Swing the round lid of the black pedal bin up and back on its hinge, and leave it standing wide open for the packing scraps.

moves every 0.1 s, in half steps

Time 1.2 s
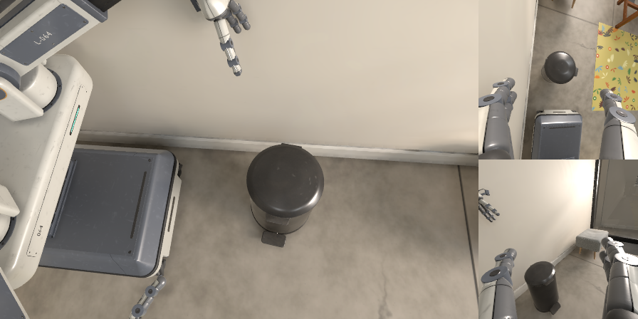C568 R463648235582507557557504418126t500425646i512574647m488574647e397641220 L490640369535590474494474404126t500575645i512426647m488426647e445595381

R498498501 L498498501
R498502501 L498502501
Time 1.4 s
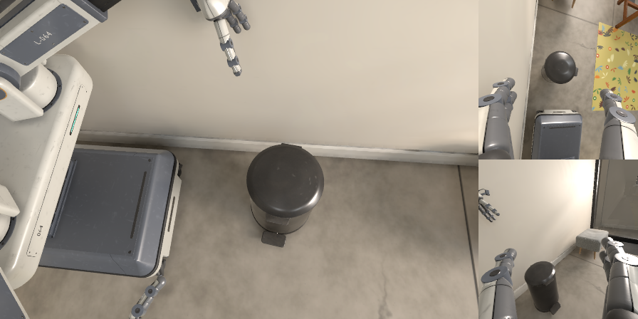C568 R463648235582507557557504418126t500425646i512574647m488574647e397641220 L489640369535590474494474404126t500575645i512426647m488426647e445595381

R500512500e500514500 L500512500e500514500
R500526500e500530500 L500526500e500528500
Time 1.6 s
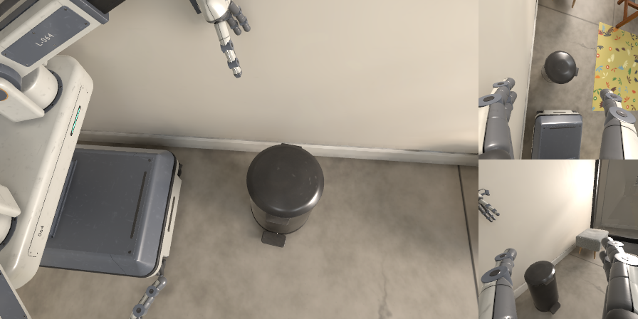C568 R463650235582507557557504418126t500425646i512574647m488574647e397643220 L490642369535590474494474404126t500575645i512426647m488426647e445597381

R500538500e500542500 L500540500e500542500
R498548501e500550500 L498548501e498550501
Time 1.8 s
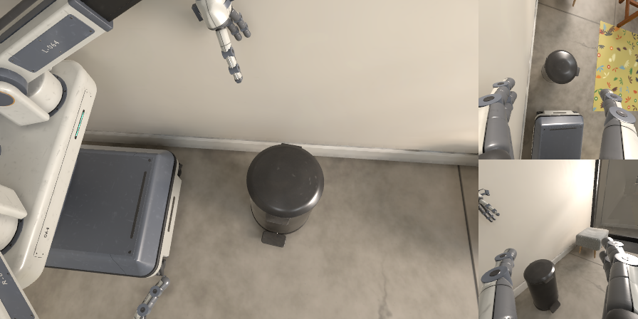C568 R463655235582507557557504418126t500425646i512574647m488574647e397647220 L490647369535590474494474404126t500575645i512426647m488426647e445601381

R498558501e500556500 L498556501e498556501
R500548500e500548500 L498548501e498548501
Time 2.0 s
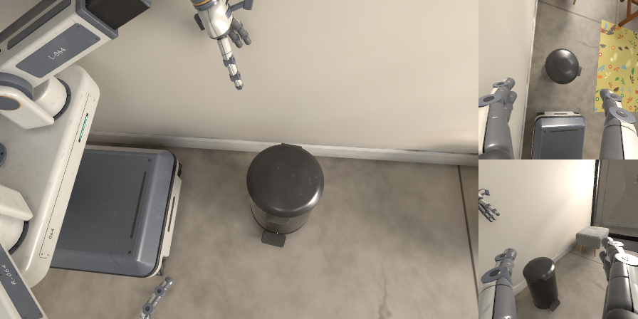C568 R463660235582507557557504418126t500425646i512574647m488574647e397653220 L489652369535590474494474404126t500575645i512426647m488426647e445607381

R500534500e500538500 L500536500e500538500
R498536501e500538500 L500536500e500540500
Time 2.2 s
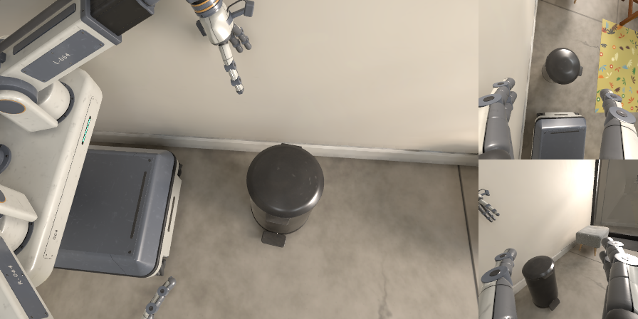C568 R463664235582507557557504418126t500425646i512574647m488574647e397657220 L490656369535590474494474404126t500575645i512426647m488426647e445612381

R498542501e500544500 L498542501e500544500
R500538500e500542500 L498540501e500542500
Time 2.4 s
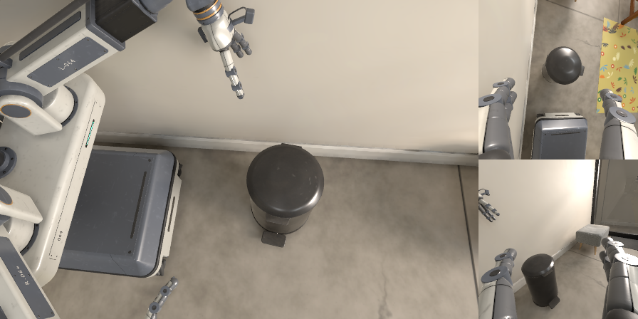C568 R463670235582507557557504418126t500425646i512574647m488574647e397662220 L489662369535590474494474404126t500575645i512426647m488426647e445616381

R500538500e500540500 L500540500e500542500
R498540501e500542500 L500540500e500542500
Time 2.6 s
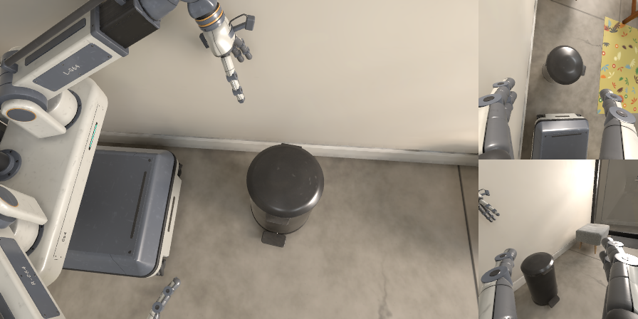C568 R463675235582507557557504418126t500425646i512574647m488574647e397667220 L490667369535590474494474404126t500575645i512426647m488426647e445621381

R498538501e500542500 L498538501e500540500
R500528500e500534500 L498528501e500532500
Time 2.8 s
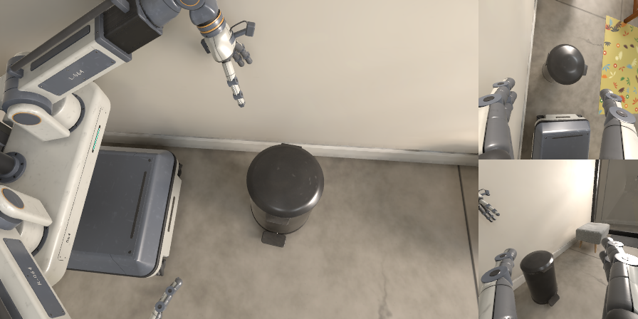C568 R463679235582507557557504418126t500425646i512574647m488574647e397671220 L489671369535590474494474404126t500575645i512426647m488426647e445625381

R500516500 L498516501
L500504500
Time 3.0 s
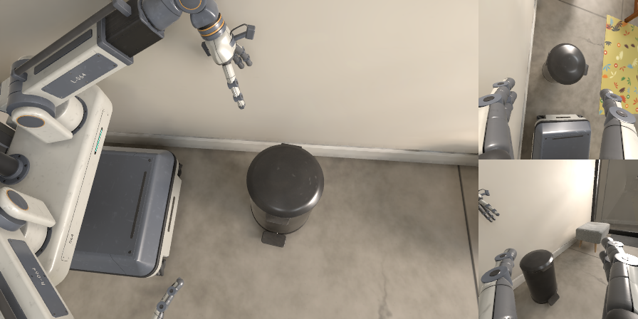C568 R463680235582507557557504418126t500425646i512574647m488574647e397674220 L489672369535590474494474404126t500575645i512426647m488426647e445628381

hold
hold
hold
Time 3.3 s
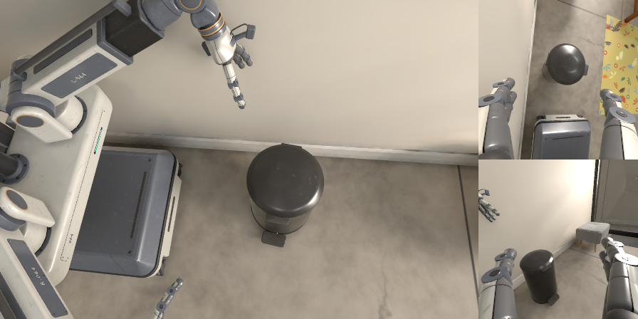C568 R463680235582507557557504418126t500425646i512574647m488574647e397674220 L490672369535590474494474404126t500575645i512426647m488426647e445628381

L498506492504502499500t500496500i500504500m500504500
L499516482509504495500t500488500i500512500m500512500
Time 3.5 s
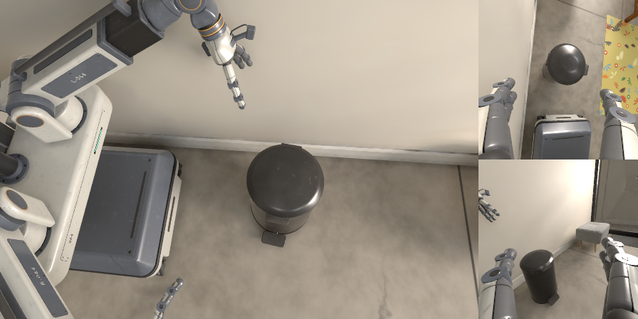C568 R463680235582507557557504418126t500425646i512574647m488574647e397674220 L490673368535590475494475403126t500574646i512427647m488427647e445628380

L499534459521508492500t500488500i500512500m500512500
L497550438528512490500t500490500i500511500m500511500
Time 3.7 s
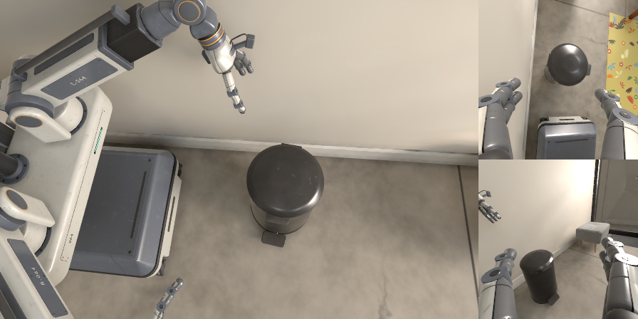C568 R463680235582507557557504418126t500425646i512574647m488574647e397674220 L490676365537591480490482402111t500565646i512437647m488437647e444631374

L495558424532514489500t500493500i500511500m500511500
L494558421532514489500t500495500i500511500m500511500
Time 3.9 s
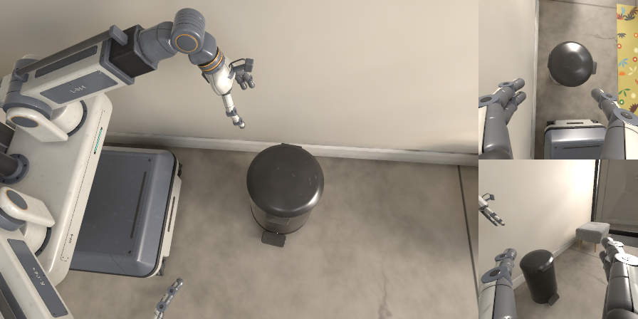C568 R463680235582507557557504418126t500425646i512574647m488574647e397674220 L489681359539591486486491401103t500561646i512441647m488441647e441636364

L493558419530514489500t500495500i500511500m500511500
L493558417530512489500t500494500i500511500m500511500
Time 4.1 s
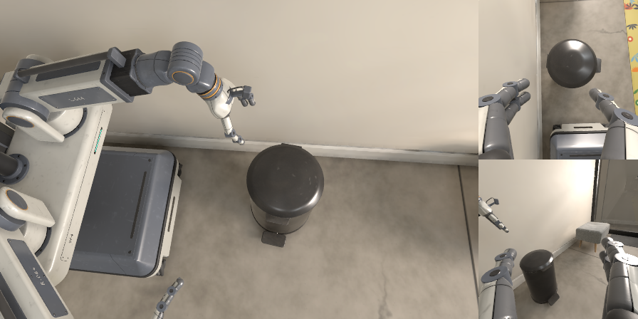C568 R463680235582507557557504418126t500425646i512574647m488574647e397674220 L489688350542591495481504402092t500558646i512448647m488448647e439642353

L492558415530512489500t500492500i500511500m500511500
L490558415530514489500t500491500i500511500m500511500
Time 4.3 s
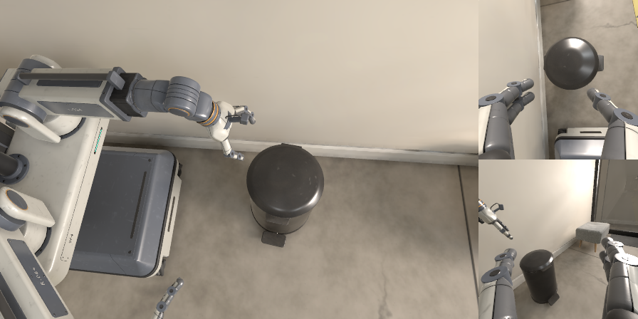C568 R463680235582507557557504418126t500425646i512574647m488574647e397674220 L488696339547588506476519405079t500553646i512456647m488456647e436648342

L489560416530514489500t500491500i500512500m500512500
L489560416530514489500t500491500i500512500m500512500
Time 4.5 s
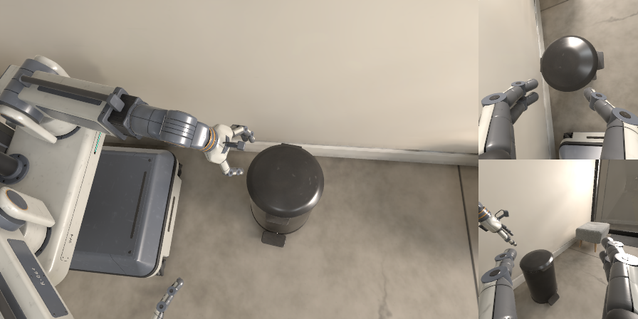C568 R463680235582507557557504418126t500425646i512574647m488574647e397674220 L487703330550585513472531409067t500547646i512463647m488463647e434655331

L489560418530514489500t500492500i500505500m500505500
L490560420530512489500t500492500i500505500m500505500
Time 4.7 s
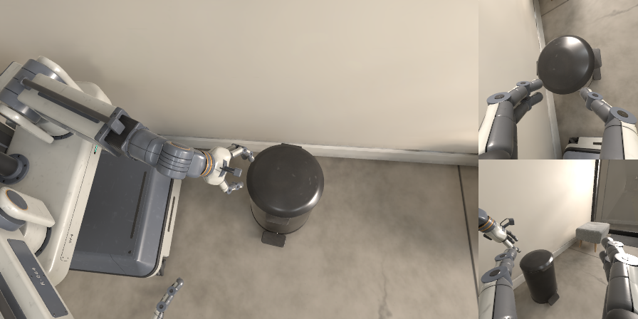C568 R463680235582507557557504418126t500425646i512574647m488574647e397674220 L486709321555581521469542415056t500542646i512469647m488469647e431662321

L490560422530512489500t500489500
L493560423530514489500t500497499i500504499m500504499
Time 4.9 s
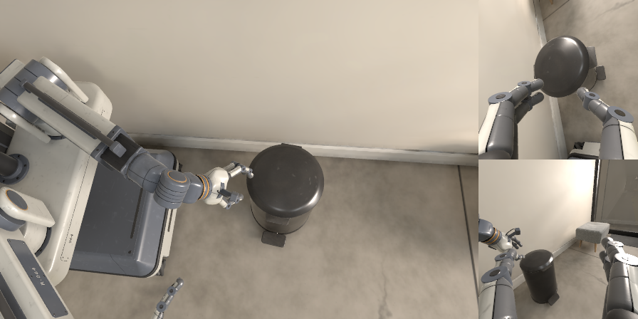C568 R463680235582507557557504418126t500425646i512574647m488574647e397674220 L486716313559576527467553422049t500536646i512470647m488470647e429669311

L494560427530514489500t500486497i500513497m500513497
L497558432530514489500t500497500i500501500m500501500
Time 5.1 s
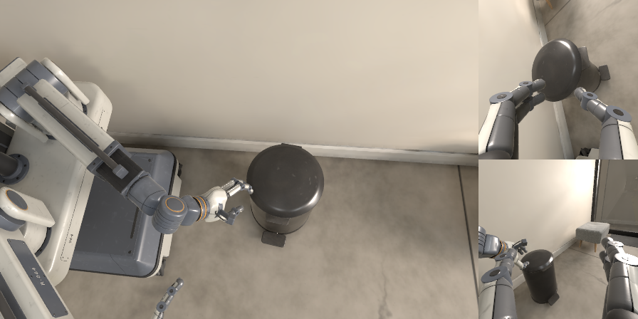C568 R463680235582507557557504418126t500425646i512574647m488574647e397674220 L485721307562572532466561428044t500534646i512472646m488472646e427677301

L499556440530514489500t500488498i500507499m500507499
L501556446530514489500t500501501i500495501m500495501
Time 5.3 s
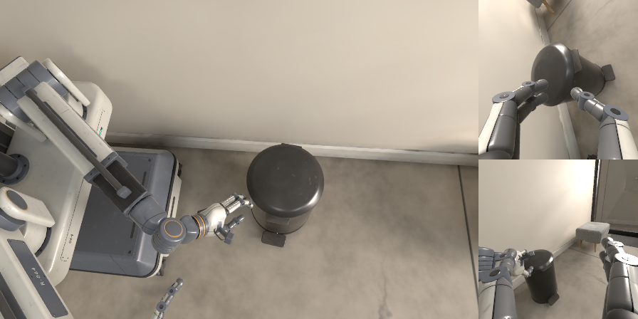C568 R463680235582507557557504418126t500425646i512574647m488574647e397674220 L485729298568563537465572440033t500527645i512477646m488477646e426686293

L503554453530514489500
L507552460530514489500
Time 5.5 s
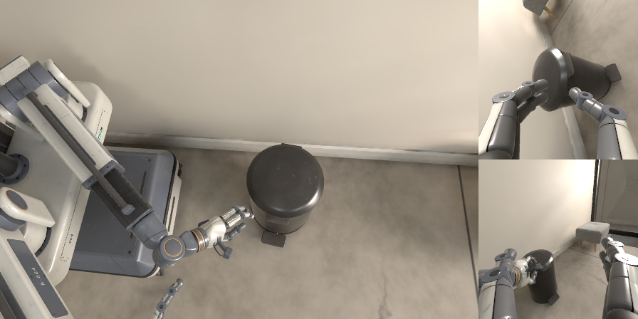C568 R463680235582507557557504418126t500425646i512574647m488574647e397674220 L486735293572556541466580451035t500527645i512475646m488475646e425695286

L511550472531514491500
L515548479531514491500
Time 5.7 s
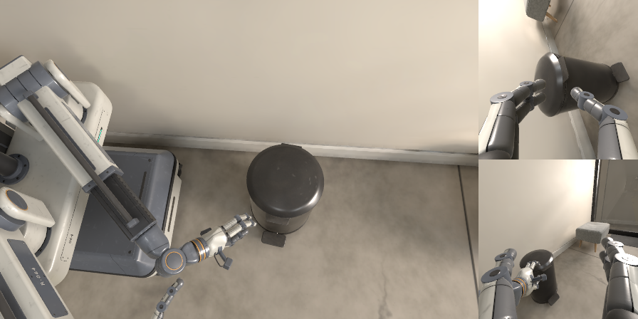C568 R463680235582507557557504418126t500425646i512574647m488574647e397674220 L487741289576548543466586463038t500529646i512473646m488473646e425703281

L516542489528512490500
L516534498524510491500
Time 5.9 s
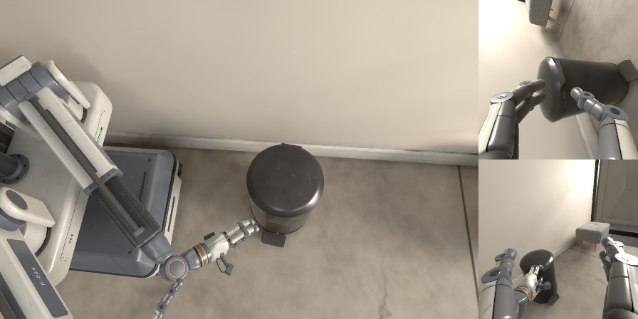C568 R463680235582507557557504418126t500425646i512574647m488574647e397674220 L489745288580541545468591474039t500529646i512473646m488473646e425711279

L513522502517508495500
L509512504510506497500
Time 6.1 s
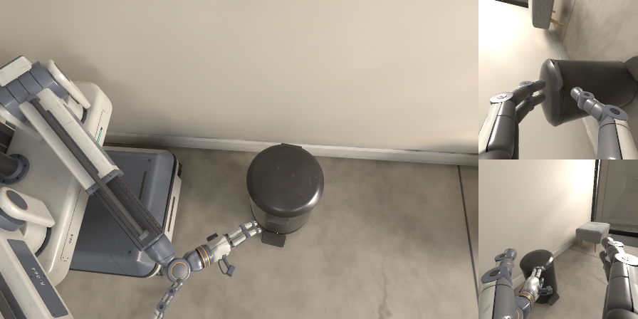C568 R463680235582507557557504418126t500425646i512574647m488574647e397674220 L491748288582536545469593482039t500529646i512473646m488473646e426716278

hold
hold
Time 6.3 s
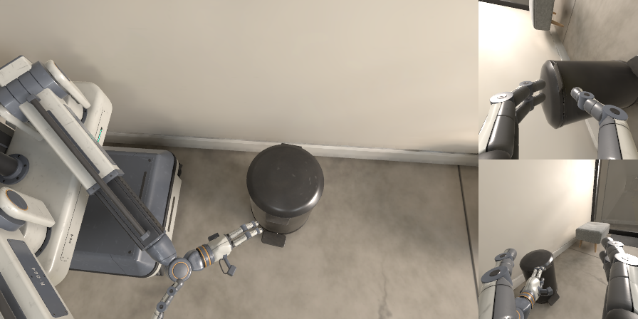C568 R463680235582507557557504418126t500425646i512574647m488574647e397674220 L491749288583534545470594484039t500529646i512473646m488473646e426718279

hold
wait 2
L499496502
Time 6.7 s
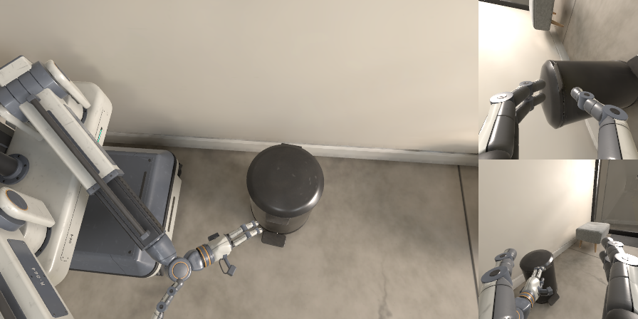C568 R463680235582507557557504418126t500425646i512574647m488574647e397674220 L491749288583534544470594484039t500529646i512473646m488473646e426718279

hold
L501496502
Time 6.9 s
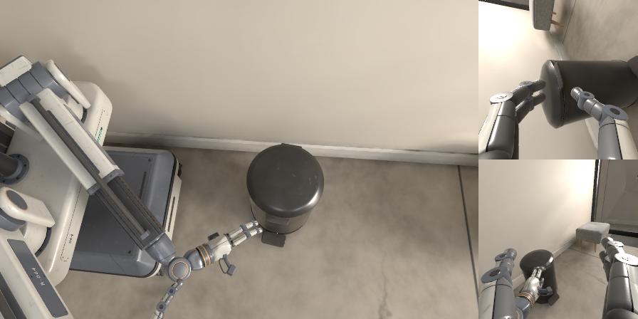C568 R463680235582507557557504418126t500425646i512574647m488574647e397674220 L491748289583534544470594484039t500529646i512473646m488473646e425717279

hold
hold
L507502504
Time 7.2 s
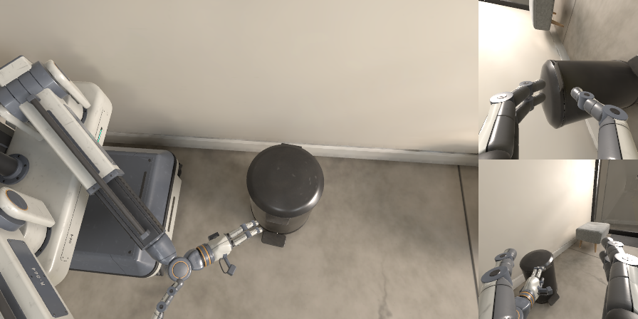C568 R463680235582507557557504418126t500425646i512574647m488574647e397674220 L491748289583534544470594484039t500529646i512473646m488473646e426717279

L517510508
L529516515
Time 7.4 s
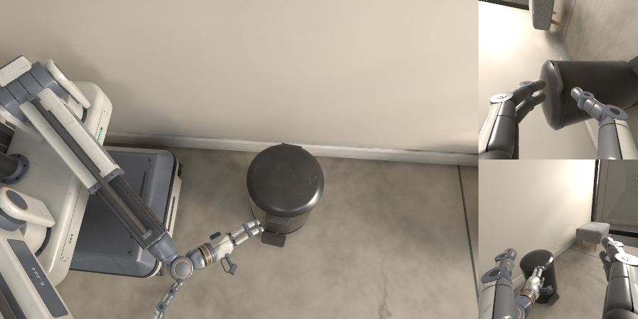C568 R463680235582507557557504418126t500425646i512574647m488574647e397674220 L493750289583534545470594484039t500529646i512473646m488473646e427718280

L538518518t500496500i500504500m500504500
L543516521t500495500
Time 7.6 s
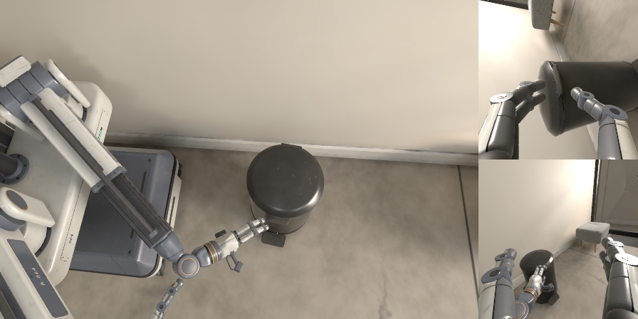C568 R463680235582507557557504418126t500425646i512574647m488574647e397674220 L497752291583534545470594484037t500528646i512474646m488474646e431720281

L543514521t500495500i500505500m500505500
L539510520t500495500i500505500m500505500
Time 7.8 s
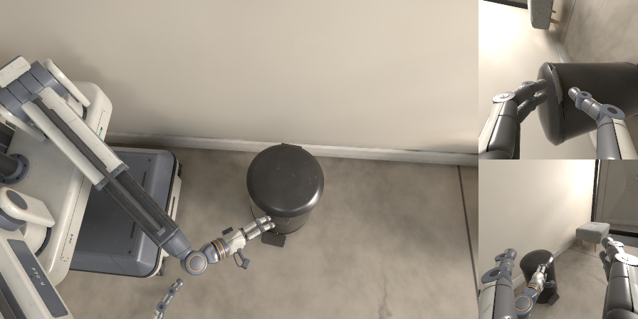C568 R463680235582507557557504418126t500425646i512574647m488574647e397674220 L502754294583534545470594484030t500524646i512477646m488477646e435722282

L532506518t500495500i500504500m500504500
L525504514t500495500i500505500m500505500
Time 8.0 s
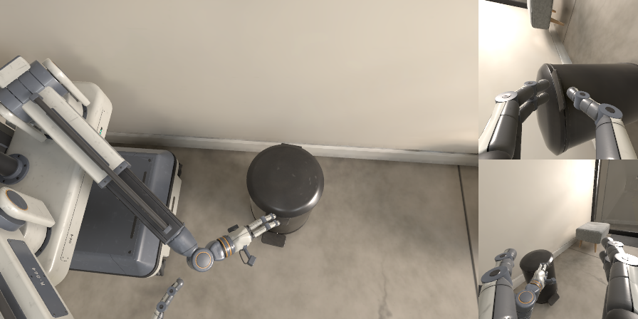C568 R463680235582507557557504418126t500425646i512574647m488574647e397674220 L506755295583534545470594484025t500521646i512479646m488479646e438723284

L518502512t500495500i500504500m500504500
L510498507t500495500i500504500m500504500
